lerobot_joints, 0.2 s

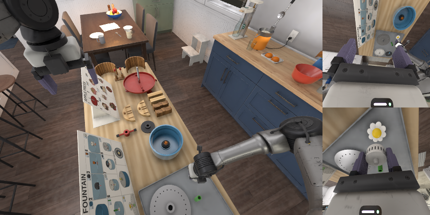R joints 66 56 -114 123 -129 64 -81, 323 -255 969, 0 0 -100, -33 -94 0, 48. L joints 118 17 -101 70 116 -97 52, 588 78 1459, 0 0 -100, 0 -100 0, 94. Torso joints 635. Base. Camera 231 -29 1699, 59 -24 -77, -38 -92 0
{"right_j1.pos": 65.8, "right_j2.pos": 55.7, "right_j3.pos": -114.2, "right_j4.pos": 122.8, "right_j5.pos": -129.2, "right_j6.pos": 63.6, "right_j7.pos": -80.8, "right_grip.pos": 51, "left_j1.pos": 117.6, "left_j2.pos": 16.9, "left_j3.pos": -100.7, "left_j4.pos": 69.9, "left_j5.pos": 115.5, "left_j6.pos": -97.1, "left_j7.pos": 52.1, "left_grip.pos": 100, "t1.pos": 634.9, "forward.pos": 0.0, "left.pos": 0.0, "turn_left.pos": 0.0}

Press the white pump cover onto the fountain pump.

{"right_j1.pos": 70.5, "right_j2.pos": 52.9, "right_j3.pos": -112.1, "right_j4.pos": 119.1, "right_j5.pos": -121.4, "right_j6.pos": 64.9, "right_j7.pos": -88.8, "right_grip.pos": 38, "left_j1.pos": 117.6, "left_j2.pos": 16.9, "left_j3.pos": -100.7, "left_j4.pos": 69.9, "left_j5.pos": 115.5, "left_j6.pos": -97.1, "left_j7.pos": 52.1, "left_grip.pos": 100, "t1.pos": 634.9, "forward.pos": 0.0, "left.pos": 0.0, "turn_left.pos": 0.0}
